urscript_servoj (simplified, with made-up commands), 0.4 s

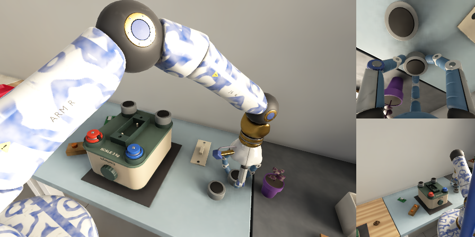R joints 10 54 -30 78 29 55 -61, 553 -261 29, 0 -1 -100, 97 25 0, 46, tips 0 -31 146, 26 15 145, -27 15 146. Torso joints 542. Base. Camera 133 -267 495, 72 39 -57, 51 -86 5
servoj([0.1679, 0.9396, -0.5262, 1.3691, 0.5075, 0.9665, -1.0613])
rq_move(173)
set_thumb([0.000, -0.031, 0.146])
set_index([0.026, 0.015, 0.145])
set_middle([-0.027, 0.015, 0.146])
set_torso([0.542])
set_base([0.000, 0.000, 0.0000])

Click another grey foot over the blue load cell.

servoj([0.1042, 0.8206, -0.6032, 1.3999, 0.4858, 1.0692, -0.9012])
rq_move(199)
set_thumb([0.000, -0.008, 0.137])
set_index([-0.002, -0.001, 0.130])
set_middle([0.002, -0.002, 0.130])
